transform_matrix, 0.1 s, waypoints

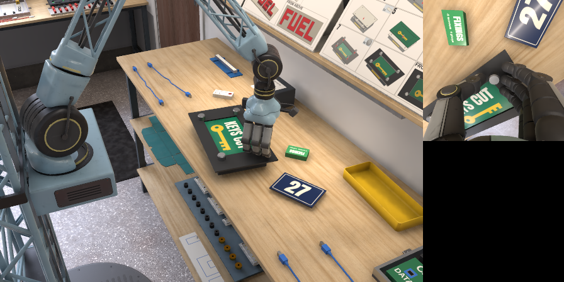R 634 -41 79, 0 1 -100, -71 -71 -1, 30, tips 0 -28 176, 30 25 178, 0 25 178, -30 26 178. Camera 98 -1019 869, 29 77 -57, 93 -37 -2
matrix: 0.707 -0.708 0.001 0.634 -0.708 -0.707 0.007 -0.041 -0.004 -0.006 -1.000 0.079; gripper: 0.030; thumb: 0.000 -0.028 0.176; index: 0.030 0.025 0.178; middle: 0.000 0.025 0.178; ring: -0.030 0.026 0.178

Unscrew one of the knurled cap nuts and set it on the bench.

matrix: 0.360 -0.933 0.001 0.635 -0.933 -0.360 0.006 -0.043 -0.005 -0.004 -1.000 0.078; gripper: 0.017; thumb: 0.000 -0.021 0.176; index: 0.030 0.020 0.178; middle: 0.000 0.020 0.178; ring: -0.030 0.020 0.178
